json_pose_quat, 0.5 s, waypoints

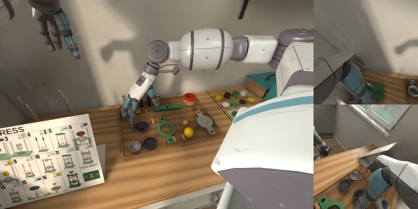R 508 -391 199, -4 -5 -100, 26 96 -6, 119, tips 21 -14 152, 30 130 154, 6 130 155. L 739 -260 455, 0 0 -100, -100 0 0, 119, tips 22 14 152, 30 -130 154, 6 -130 154. Base. Head -52 42. Camera 181 -66 637, 46 -59 -66, -79 -62 0
{"right": {"position": [0.508, -0.391, 0.199], "rotation": [0.014, -0.129, -0.991, 0.029], "gripper": 0.119, "thumb": [0.021, -0.014, 0.152], "index": [0.030, 0.130, 0.154], "middle": [0.006, 0.130, 0.155]}, "left": {"position": [0.739, -0.260, 0.455], "rotation": [0.000, 0.707, -0.707, 0.000], "gripper": 0.119, "thumb": [0.022, 0.014, 0.152], "index": [0.030, -0.130, 0.154], "middle": [0.006, -0.130, 0.154]}, "base": [0.000, 0.000, 0.000], "head": [-0.907, 0.726]}

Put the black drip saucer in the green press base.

{"right": {"position": [0.500, -0.387, 0.183], "rotation": [0.002, -0.086, -0.996, 0.000]}}
